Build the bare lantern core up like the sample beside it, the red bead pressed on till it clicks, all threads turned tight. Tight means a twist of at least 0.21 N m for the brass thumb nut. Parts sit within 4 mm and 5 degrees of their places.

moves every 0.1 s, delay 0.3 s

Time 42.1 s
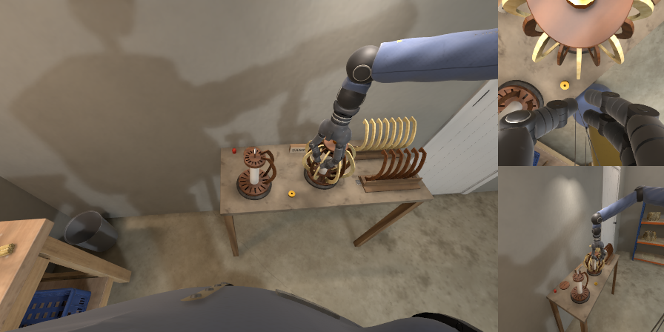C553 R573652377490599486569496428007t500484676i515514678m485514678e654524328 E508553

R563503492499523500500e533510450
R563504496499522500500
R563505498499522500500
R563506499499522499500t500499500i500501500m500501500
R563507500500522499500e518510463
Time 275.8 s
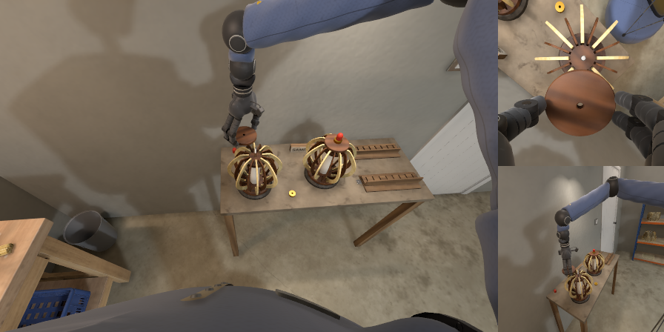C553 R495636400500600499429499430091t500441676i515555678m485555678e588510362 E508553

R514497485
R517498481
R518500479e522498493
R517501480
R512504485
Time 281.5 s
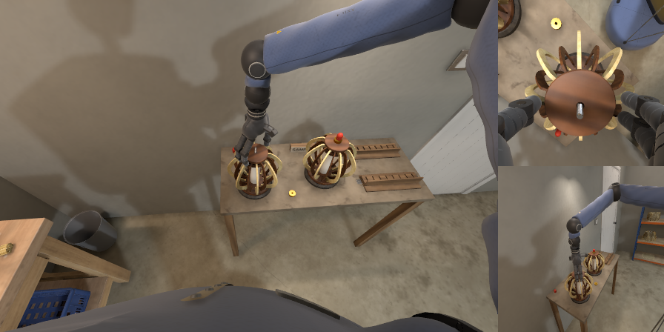C553 R506649388500600499429499430110t500433677i515565678m485565678e600518361 E508553

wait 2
R499496499
R499489499
R499482498
R502481497500499500500
R508485494500496500500t500508500i500494500m500495500
R520493488500491500500t500515500i500487500m500488500
R531501482500487500500t500513500i500487500m500488500e530494487
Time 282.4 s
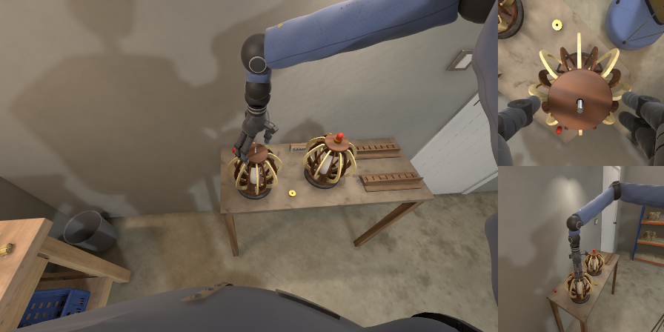C553 R506644388500600499429499430110t500433677i515566678m485565678e601515360 E508553

R542511478500484500500t500507500i500487500m500488500e538499484
R547521476501481500500i500487500m500488500e541507483
R547533477500481500500t500502500i500488500m500488500e540517485
R543541480500483500500t500505500i500488500m500488500
R538548486500486500500t500511500i500488500m500488500
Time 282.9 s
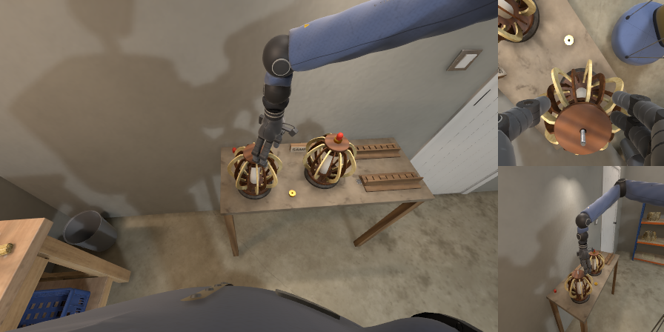C553 R522645380500600500445499416082t500446677i515550678m485552678e613511354 E508553

R532552491501488499500t500512500i500490500m500489500e522534494
R527557496501491499500t500512500i500496500m500495500e516536497
R522558498500493500500i500501500m500499500e510539499
R517554500500496500500t500503500i500497500m500497500e507537500
R512545500501497500500t500504500i500498500m500498500e504535500
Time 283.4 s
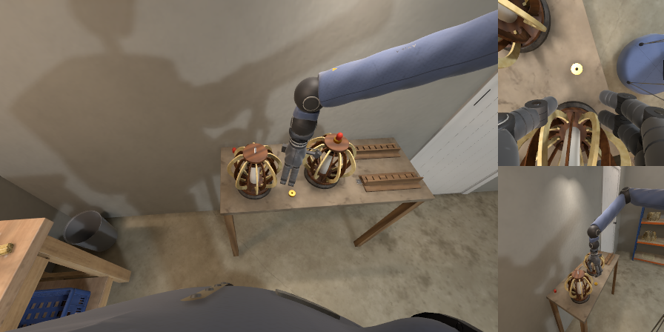C553 R542670373500600500470500405053t500458677i515533678m485534678e629524348 E508553

R506533500i500499500
R502522499t500507498i500497499m500496499e511533494
R500509499t500502500i500499500m500499500e512525493
Rt500504499i500496499m500496499
Rt500499501i500501501m500501501
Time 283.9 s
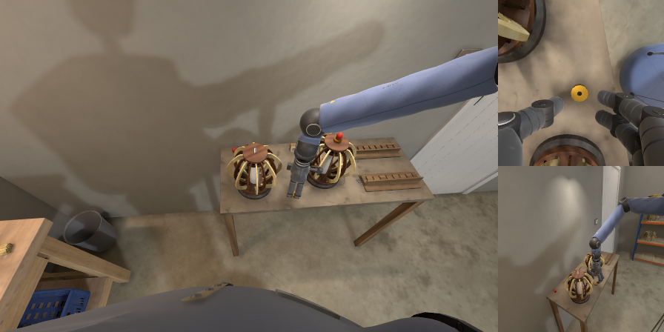C553 R549694373500600500476500403044t500465677i515531678m485532678e632541348 E508553

hold
R499500500t500499501i500501501m500501501
R499505502500500499500
R499510502500499499500t500501500m500499500
R499514501t500504499i500497499m500496499
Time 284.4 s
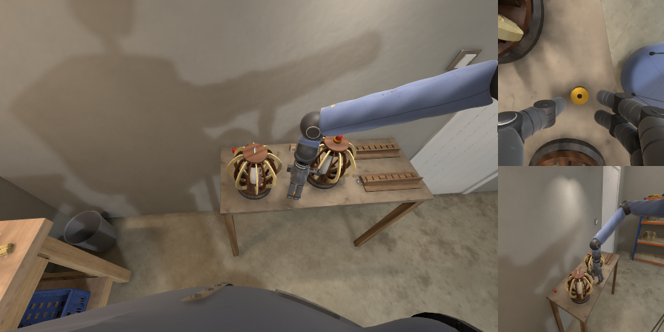C553 R549696374499600500476500403041t500467677i515531678m485530678e634548347 E508553

R499515500t500501500i500499500m500499500
R499514499t500504499i500497499m500496499
R499511499t500500501i500500501m500501500
R499506499
R499503499t500499500i500501500
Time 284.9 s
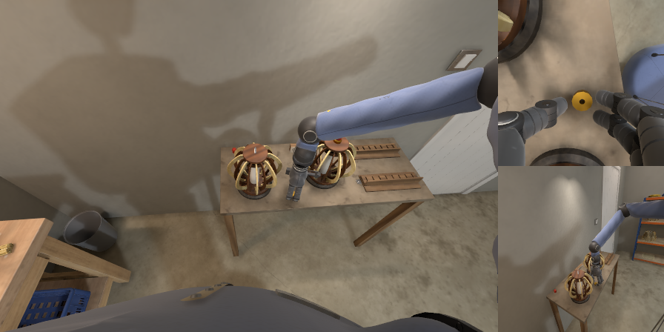C553 R549702375500600500477500403037t500470676i515529678m485528678e632552348 E508553

hold
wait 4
R499500500
Rt500504500i500496500m500496500
R499499499
Rt500504500i500496500m500496500
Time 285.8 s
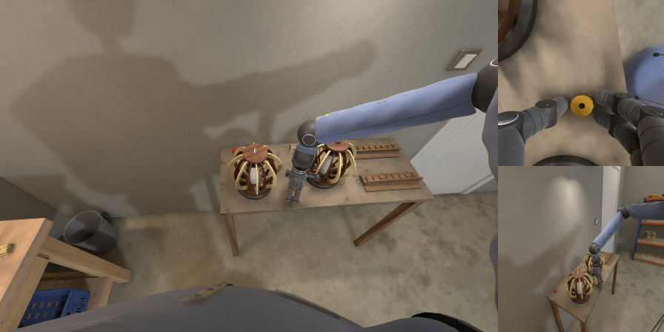C553 R549705374500600500477500403037t500470676i515529678m485529678e632555348 E508553

Rt500504500i500496500m500496500
Rt500504500i500496500m500496500
Rt500504500i500496500m500496500
Rt500499500i500501500m500496500
R499500499t500501500i500500501m500501500
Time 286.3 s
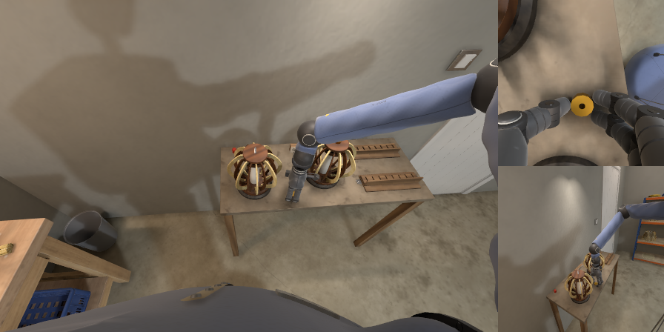C553 R549706375500600500477500403028t500474676i515525678m485524678e632555348 E508553

Rt500504499i500498499m500499499
Rt500507498i500495499m500497499
Rt500508497i500494498m500495498
R499500499i500494498m500494498
hold
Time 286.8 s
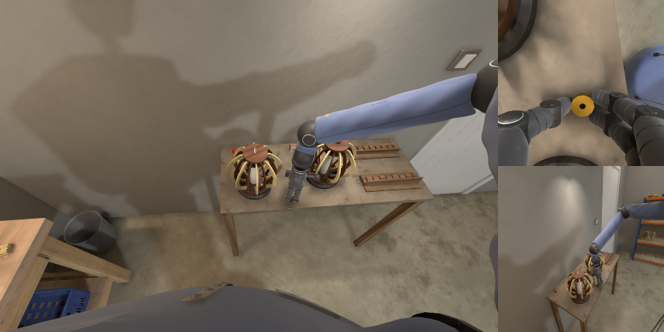C553 R549706375500600500477500403025t500476677i515524678m485522678e632555348 E508553

Rm500495499
hold
hold
R499497500
R499494499
R499488499500497500500
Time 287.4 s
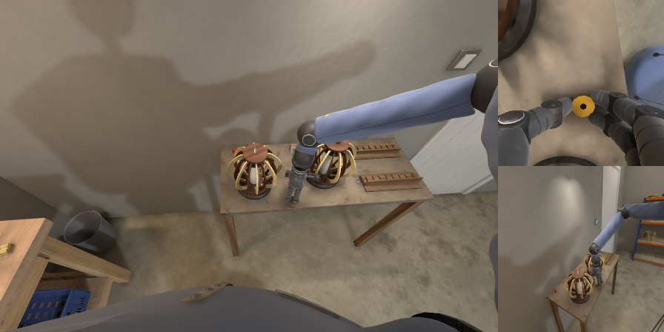C553 R549706374500600500477500403022t500478676i515523678m485521678e632555348 E508553

R499481497500492500500
R498473496500482500500e511494493
R498467494500473500500e513489492
R499463493500466499500
R499460494500461499500
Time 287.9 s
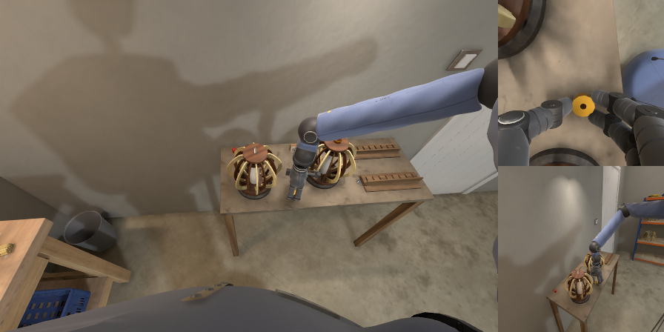C553 R549700374500600500485500401022t500478676i515523678m485521678e633552348 E508553

R497459496499459500500
R496460498499458500500e499463498
R493460502499458500500
R489461504499458499500
R484461507499458499500
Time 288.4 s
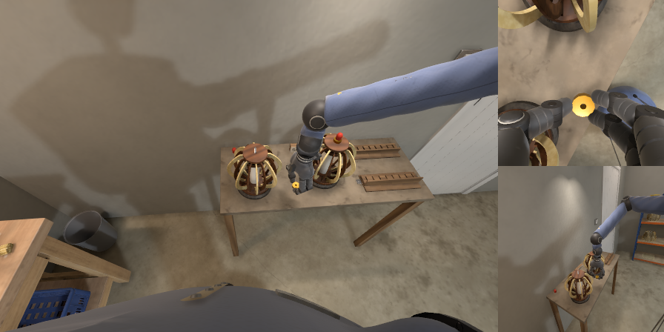C553 R549681372500600500549500413022t500478676i515523678m485521678e636539345 E508553

R479462508499458499500e481466506
R475462510499459500500e478465506
R472463510499459500500e474467507
R470465511500458500500e471469507
R469467512500458500500
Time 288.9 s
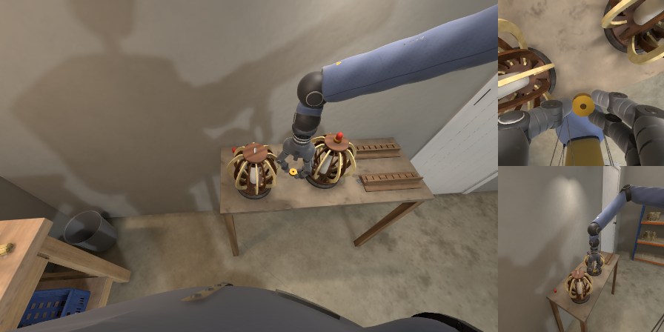C553 R542661375501600500596499471022t500478676i515523678m485521678e630520347 E508553

R467470512500458500500
R466474511500459499500
R466478510500459499500
R466480509500460500500e467480505
R470483507500464500500e472482503
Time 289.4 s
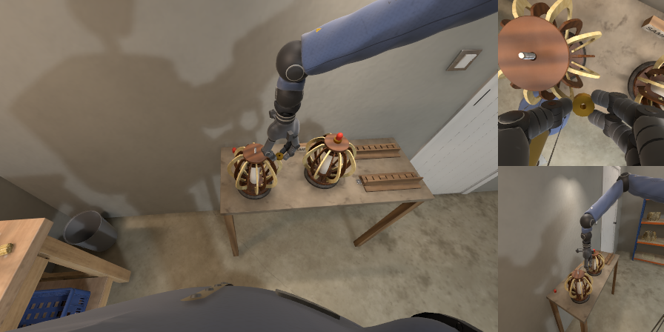C553 R527645381501600500589499545022t500478676i515523678m485521678e615503351 E508553

R476486505500470500500e477486502
R483489503500478500500e485491502
R488492503500485501500e491495501
R493496501500492501500
hold
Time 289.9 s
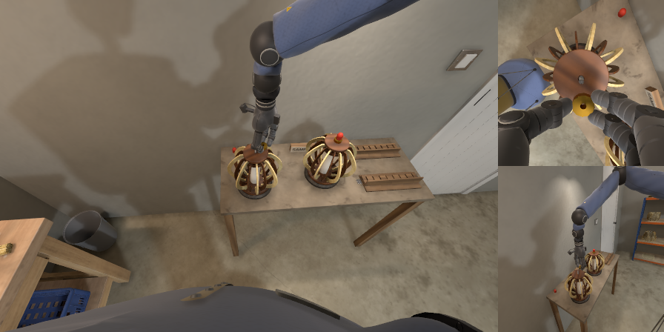C553 R512636385502600501545499589022t500478676i515523678m485521678e598492353 E508553

hold
R494500500
R489501502
R488503503
R491504503
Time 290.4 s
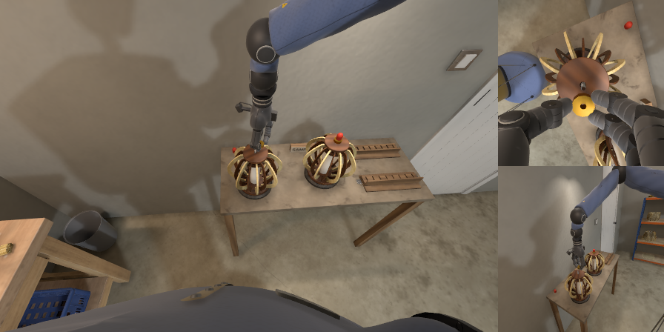C553 R510635386501600501536499593022t500478676i515523678m485521678e596491353 E508553

R495504501
R498503500
hold
hold
R498498498
